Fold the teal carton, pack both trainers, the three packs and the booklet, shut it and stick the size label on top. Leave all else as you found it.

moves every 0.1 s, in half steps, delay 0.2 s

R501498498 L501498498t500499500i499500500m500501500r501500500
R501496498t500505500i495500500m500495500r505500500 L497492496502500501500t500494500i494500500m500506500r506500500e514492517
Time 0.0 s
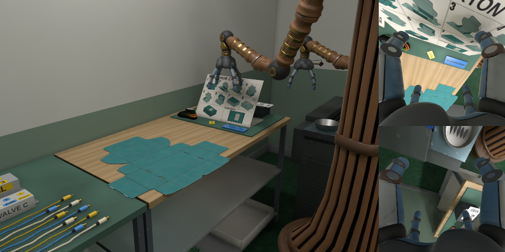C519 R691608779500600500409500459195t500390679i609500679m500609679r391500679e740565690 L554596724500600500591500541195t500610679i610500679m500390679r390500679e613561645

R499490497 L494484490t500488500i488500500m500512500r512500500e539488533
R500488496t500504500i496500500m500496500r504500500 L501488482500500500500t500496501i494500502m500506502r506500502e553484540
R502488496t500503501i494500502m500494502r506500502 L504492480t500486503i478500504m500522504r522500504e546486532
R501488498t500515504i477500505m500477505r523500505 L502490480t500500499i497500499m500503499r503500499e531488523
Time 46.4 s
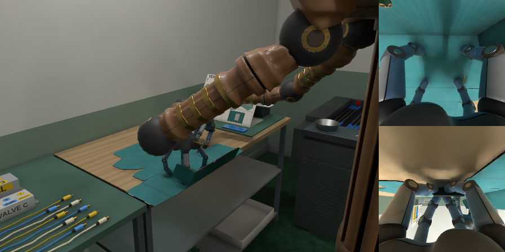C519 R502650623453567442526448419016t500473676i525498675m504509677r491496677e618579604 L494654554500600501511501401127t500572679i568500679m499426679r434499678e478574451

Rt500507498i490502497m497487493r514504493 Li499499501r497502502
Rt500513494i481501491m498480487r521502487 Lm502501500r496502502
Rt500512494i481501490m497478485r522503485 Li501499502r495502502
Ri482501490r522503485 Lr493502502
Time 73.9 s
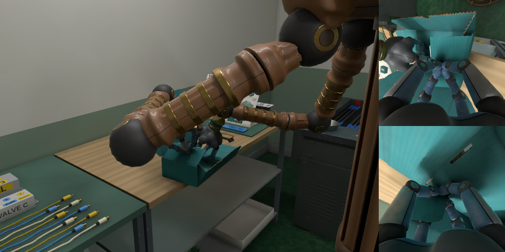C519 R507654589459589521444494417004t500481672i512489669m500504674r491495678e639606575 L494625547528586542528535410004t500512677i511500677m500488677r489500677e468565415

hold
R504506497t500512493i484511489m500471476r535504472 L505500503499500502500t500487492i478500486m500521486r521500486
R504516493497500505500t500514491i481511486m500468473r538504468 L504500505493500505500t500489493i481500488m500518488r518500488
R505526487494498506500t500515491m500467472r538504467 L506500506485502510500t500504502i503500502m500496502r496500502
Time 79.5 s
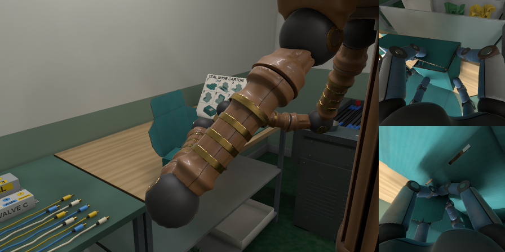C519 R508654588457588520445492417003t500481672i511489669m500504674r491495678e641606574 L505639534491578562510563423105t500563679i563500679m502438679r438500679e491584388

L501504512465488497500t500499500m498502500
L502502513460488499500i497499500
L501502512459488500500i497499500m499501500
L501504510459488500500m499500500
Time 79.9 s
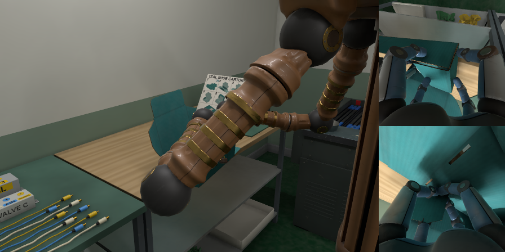C519 R508654588457588520445492417003t500481672i511489669m500504674r491495678e641606574 L504640535490588547515548413102t500561679i562500679m500439679r438500679e487585399

L502504508462490500500
L502502505477494501500m500499500
hold
Li498498500
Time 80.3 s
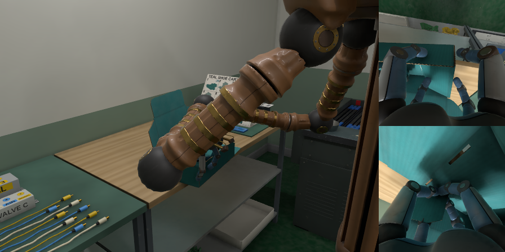C519 R508654588457588520445492417003t500482672i511489669m500504674r491495678e641606574 L504640536488597520521523405102t500561679i561501679m499440679r438500679e482584422

hold
L500502500497500501500t500502500i500498500m501498500r499500500
L496508498490500493500i500498500
L493514496484498484500m501498500
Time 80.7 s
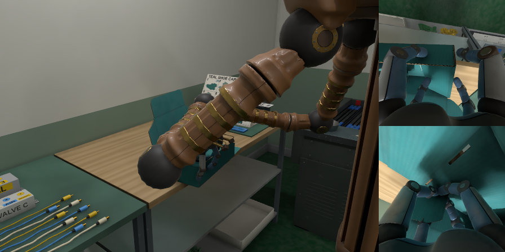C519 R508654588457588520445492417003t500482672i511489669m500504674r491495678e641606574 L504640536487597519521521405103t500561679i561501679m499439679r438500679e482584424

L492518493478498481500t500501500i501498500m501498501
L492518489478500481500
L489518483485500490500m500499500r499500500
L486518476489500499500i500500499e492492498
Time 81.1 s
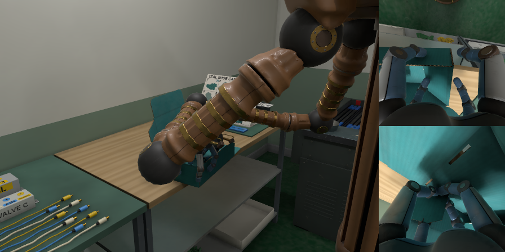C519 R508654588457588520445492417003t500482672i511489669m500504674r491495678e641606574 L503643534498600507523507403108t500563679i563499679m501435679r437500679e481583428

L490512481i500501500
L496504491m498503500
Li501501500m497504500
Lt500498500i498501500m497501500r501500500
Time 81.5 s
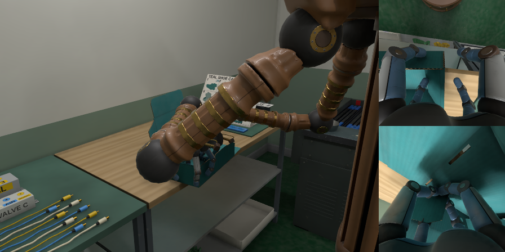C519 R508654588457588520445492417003t500482672i511489669m500504674r491495678e641607574 L501646530500600501523501403112t500563679i563499679m502432679r437500679e480582428

Lt500495500i495501500r505500500
Lt500495500m498500499
Lt500495500i495500500m498500500r505500500
Lt500495500i495500500r505500500
Lt500495500i501500500r505500500
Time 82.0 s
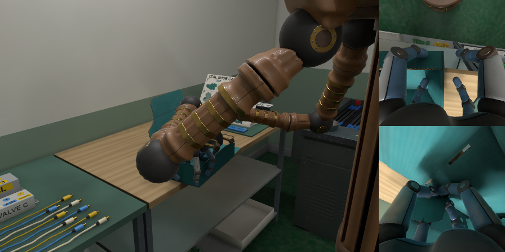C519 R508654588457588520445492417003t500482672i511489669m500504674r491495678e641607574 L501646530500600501523500403108t500559679i560500679m502431679r440500679e480582428

Lt500495500i501500500r505500500
Lt500495500m498500500r505500500
Lt500495500r504500500
Lt500495500r504500500
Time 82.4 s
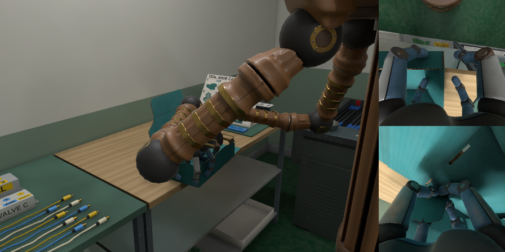C519 R508654588457588520445492417003t500482672i511489669m500504674r491495678e641607574 L501646530500600501523500403102t500553679i560500679m502431679r446500679e480582428

Lt500495500r504500500
Lt500495500r504500500
Lt500495500r504500500
Lt500495500r504500500
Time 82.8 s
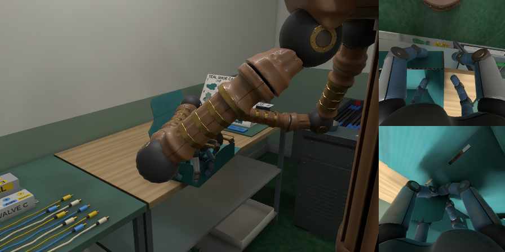C519 R508654588457588520445492417003t500482672i511489669m500504674r491495678e641607574 L501646530500600501523500403096t500546679i560500679m502431679r451500679e480582428

Lt500495500r504500500
Lt500495500r504500500
Lt500495500r504500500
Lt500495500r504500500
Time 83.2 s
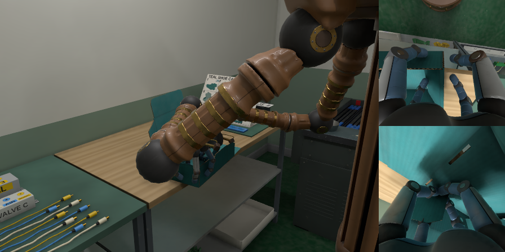C519 R508654588457588520445492417003t500482672i511489669m500504674r491495678e641607574 L501646530500600501523500403089t500540679i560500679m502431679r456500679e480582428

Lt500495500r504500500
Lt500495500r504500500
Lt500495500r504500500
Lt500495500r504500500
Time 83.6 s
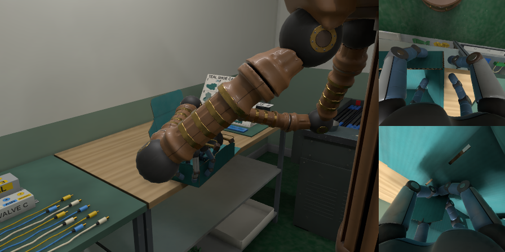C519 R508654588457588520445492417003t500482672i511489669m500504674r491495678e641607574 L501646530500600501523500403083t500533679i560500679m502431679r460500679e480582428

Lt500495500r504500500
Lt500495500r504500500
Lt500495500r504500500
Lt500495500r504500500
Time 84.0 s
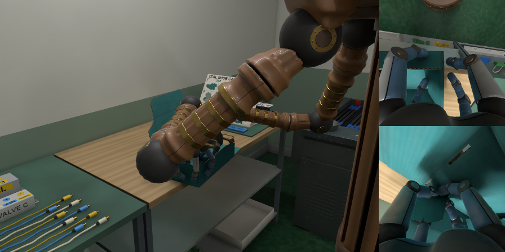C519 R508654588457588520445492417003t500482672i511489669m500504674r491495678e641607574 L501646530500600501523501403077t500527679i560500679m502431679r465500679e480582428

Lt500495500r504500500
Lt500495500r504500500
Lt500495500r505500500
Lt500499500r505500500
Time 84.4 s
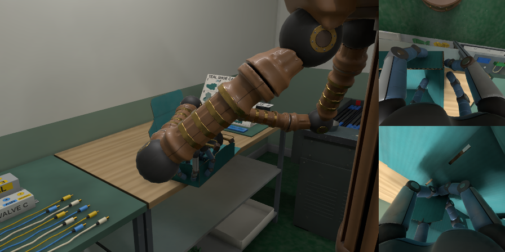C519 R508654588457588520445492417003t500482672i511489669m500504674r491495678e641607574 L501646530500600501523500403071t500521679i560500679m502431679r469500679e480582428

Lr505500500
Lr505500500
Lr505500500
Lr505500500
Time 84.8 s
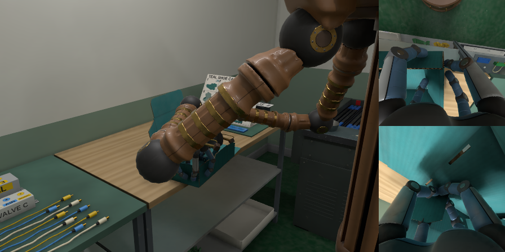C519 R508654588457588520445492417003t500482672i511489669m500504674r491495678e641607574 L501646530500600501523500403070t500520680i560500679m502431679r475500679e480582428

Lr505500500
Lr505500500
Lt500496498i496500499m498504499r504500498
Lt500485491i477500494m498523496r520500488
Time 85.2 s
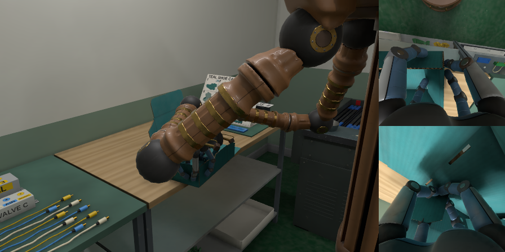C519 R508654588457588520445492417003t500482672i511489669m500504674r491495678e641607574 L501646530500600501523500403070t500520680i560500679m502431679r480500679e480582428

Lt500475484i461500487m499540490r533500476
Lt500472480i455498482m499545486r538499470
Lt500476483i462496484m499527491r531497475
Lt500479485i467495486m497511497r531500476
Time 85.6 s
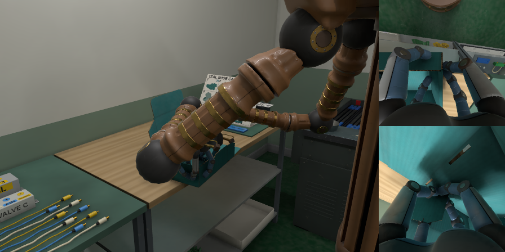C519 R508654588457588520445492417003t500481672i511489669m500504674r491495678e641607574 L501647529500600500523500403037t500512675i549504676m501455674r489501674e480582428

Li468495486m494509498r531501475
Lm494508498r531502475
Lt500479485m493508498r531503475
hold
Li469496486m492508498r530504476
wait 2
Lm491507498r530505476
hold
Lt500478484r530507475
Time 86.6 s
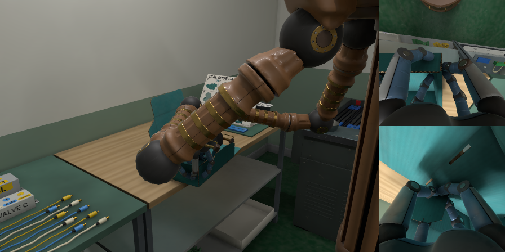C519 R508654588457588520445492417003t500481672i511489669m500504674r491495678e641607574 L501647529500600500522500402031t500511675i544506676m504460673r490502674e480582428

hold
Lt500480486i470497486m490509497r530498476
hold
Lt500479485i471497486m490508498r530499475
Li473495488m489508498r531500475
Lr531501474
Lr531502474
Lm488507498r532503473
hold
Li474494488r533505472
hold
Li474495488m488510497r530499476
hold
Lt500480486m487508498r532499474
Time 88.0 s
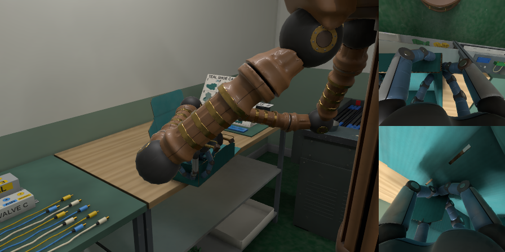C519 R508654588457588520445492417003t500481672i511489669m500504674r491495678e641607574 L501647529500600501522501402032t500511675i542508675m503460674r490501674e480582427

Lt500479485r532501473
hold
Lm486507498r533502472
Lr533503471
Lt500480486i475494489r533504471
Lm485506498r534505470
Lt501480486i475496489m486510497r530498476
hold
Lt501482488i479497491m489508498r526499480
L500496509t500492496i491498497m496503500r512500493
L501496507t500501500i500499500m500499500r500501500
L503494506i501499500r499500500
Lt500498499i499499500m500500499r501500499
L504494502t500498499i499498500m499500500r502499499
L504494502t500498498i500497500m498499500r501499499
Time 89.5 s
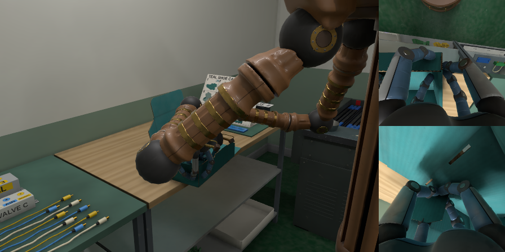C519 R508654588457588520445492417003t500482672i511489669m500504674r491495678e641607574 L501646529500600500522500402036t500514676i544510675m504459674r488503675e480582428

L503488504495500493500t500508499i507495501m497491502r491498500
L503482504489500483500t500519499i518495502m495480503r473497501
L502478505484498475500t500536500i527494502m494470504r459496501
L499478506481498472500t500534501i529494501m495465502r461498502e481472540
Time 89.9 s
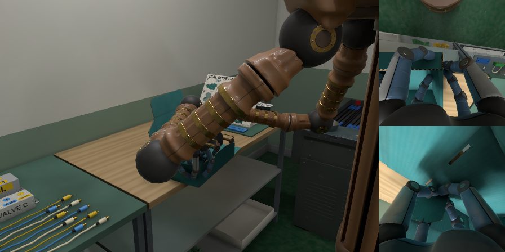C519 R508654588457588520445492417003t500482672i511489669m500504674r491495678e641607574 L501645530502600499522498403042t500517676i547508676m504456675r485503675e480582429

L498476504480500469500t500525502i521495501m496464499r475500502e470454543
L495476504482500470500i509498500m498472497r489501502e468450542
L492478507485500474500i500499500e471450541
L485480510487500477500t500501501i496500500m500494499e474450540
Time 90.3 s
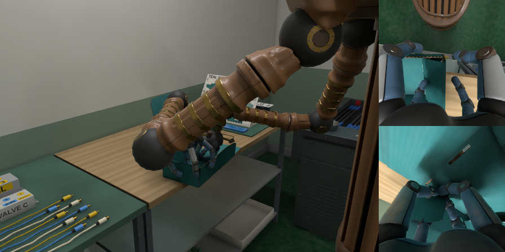C519 R508654588457588520445492417003t500482672i511489669m500504674r491495678e641606574 L502640530522596486521481404119t500556677i578501678m499417678r443499677e476576437

L470488518i495500500m500502500e474448536
L456496526502500501500i495500500m500507501e480458528
L463504523508500514500i495500500m500510502e489478508
L480514512514498524500i495500500m501511502e492494485
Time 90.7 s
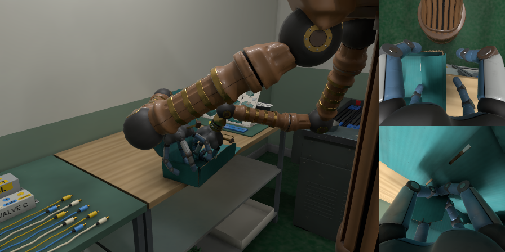C519 R508654588457588520445492417003t500482672i511489669m500504674r491495678e641606574 L498636532537590477517470406139t500560679i577500679m498402676r440500679e470564445

L491520504518498530500i495500500m501511502
L492520502520500531500i495500500m500510501
L493528501517500527500i495500500m499508501
L495536502514500524500i495500500m499506501e512526477
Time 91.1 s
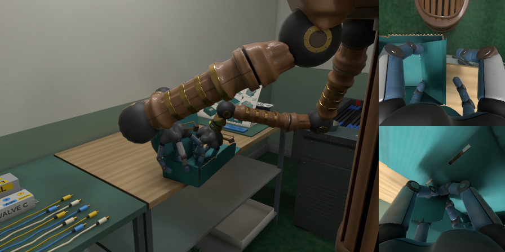C519 R508654588457588520445492417003t500482672i511489669m500504674r491495678e641607574 L492639536523596486521481404127t500560679i571500678m500413678r440500679e468562443

L498544504512500520500i495500500m499505501e518534480
L502548501509500516500i495500500m500502500
L500532500506500510500i495500500
L500512500m500501500
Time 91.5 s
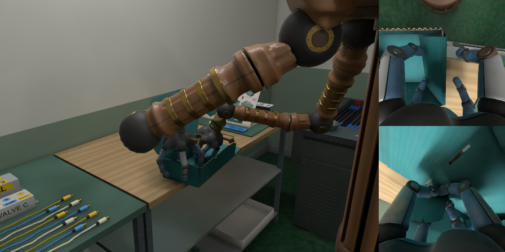C519 R508654588457588520445492417003t500482672i511489669m500504674r491495678e641606574 L490647537505600497522496403119t500560679i566500679m500422679r440500679e470566437

Li496501501m500502500
Lm500503500
Lt500495500i500501500m500504500r504500500
Li501500500m500505500r505500500
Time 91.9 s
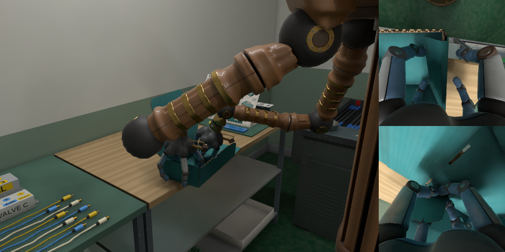C519 R508654588457588520445492417003t500482672i511489669m500504674r491495678e641607574 L490651538501600500522500403117t500560679i563500679m500423679r440500679e471569436

Lt500495500m500505500r505500500
Lt500494500m500505500r505500500
Lt500494500m500505500r505500500
Lt500494500m500505500r505500500
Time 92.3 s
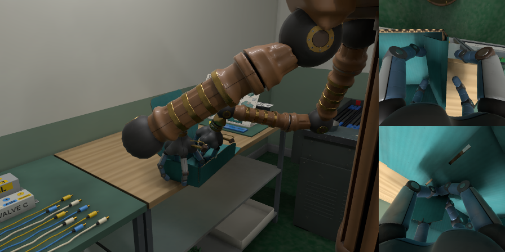C519 R508654588457588520445492417003t500482672i511489669m500504674r491495678e641607574 L490651538500600500523500403107t500555679i564500679m500428679r444500679e471569436

Lt500494500m500505500r505500500
Lt500495500m500505500r505500500
Lt500495500m500505500r505500500
Lt500495500m500505500r505500500
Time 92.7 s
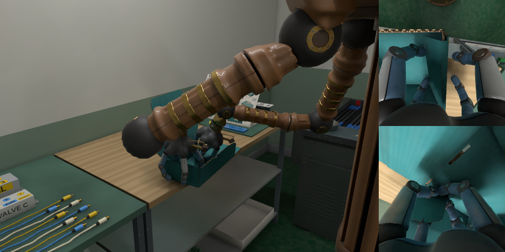C519 R508654588457588520445492417003t500482672i511489669m500504674r491495678e641607574 L490651538500600500523500403094t500547679i564499679m500434679r450500679e471569436

Lt500495500m500500499r505500500
Lt500495500m500499500r505500500
Lt500495500r505500500
Lt500495500r505500500
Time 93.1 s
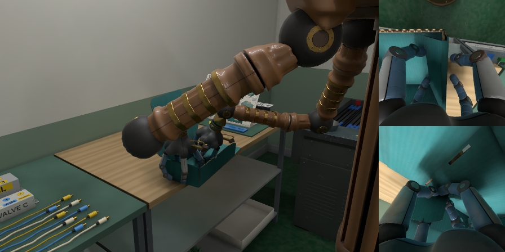C519 R508654588457588520445492417003t500482672i511489669m500504674r491495678e641607574 L490651538500600500522500403084t500541679i564500679m500437679r456500679e471569436

Lt500495500r505500500
Lt500495500r505500500
Lt500495500r505500500
Lt500495500r505500500
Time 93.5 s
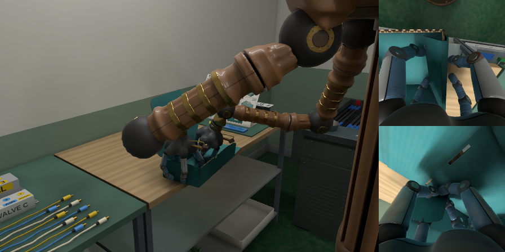C519 R508654588457588520445492417003t500482672i511489669m500504674r491495678e641607574 L490651538500600500522500403079t500535679i564499679m500436679r461500679e471569436

Lt500495500r505500500
Lt500495500r505500500
Lt500494500r505500500
Lt500494500r505500500
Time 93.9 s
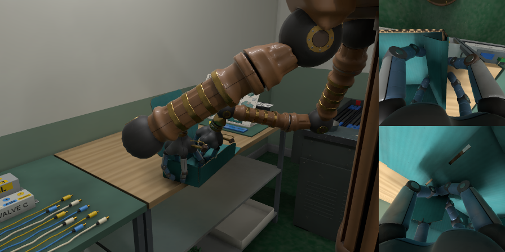C519 R508654588457588520445492417003t500482672i511489669m500504674r491495678e641607574 L490651538500600500522500403073t500528679i564499679m500436679r467500679e471569436

Lt500494500r505500500
Lt500499500r505500500
Lt500500499r505500500
Lr505500500
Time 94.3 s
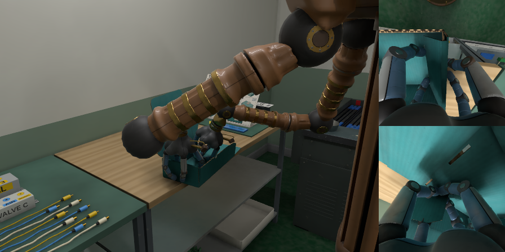C519 R508654588457588520445492417003t500482672i511489669m500504674r491495678e641607574 L490651538500600500522500403067t500522680i564499679m500435679r473500679e471569436

Lr506500500
Lt500496498i495501499m500505499r504500498
Lt500485492i476501495m500523495r520499488
Lt500475485i460501487m500540488r534499476
